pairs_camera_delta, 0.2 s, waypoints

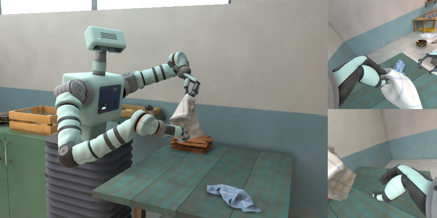R 55 106 1199, 20 37 91, 97 6 -24, 32, tips 13 17 104, 18 61 106, 3 62 106. L 115 -56 1352, -20 95 -23, -91 -9 40, 0, tips 12 -30 105, 18 -41 105, 3 -39 105. Base. Camera 1324, 3 -99 -16

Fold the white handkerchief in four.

R: position x=+1 y=+4 z=+3 rotation rx=+1.1 ry=+0.3 rz=+0.3 grip=+1 thumb thumb_x=+0 thumb_y=+0 thumb_z=+1 index index_x=+0 index_y=+0 index_z=+0 middle middle_x=+0 middle_y=+0 middle_z=+0 | L: position x=+1 y=-1 z=+1 rotation rx=+0.8 ry=+0.0 rz=-0.3 thumb thumb_x=+1 thumb_y=-13 thumb_z=-4 index index_x=-1 index_y=+9 index_z=-4 middle middle_x=+1 middle_y=+4 middle_z=-2 | base forward=+0 left=+0 turn_left=+0.0
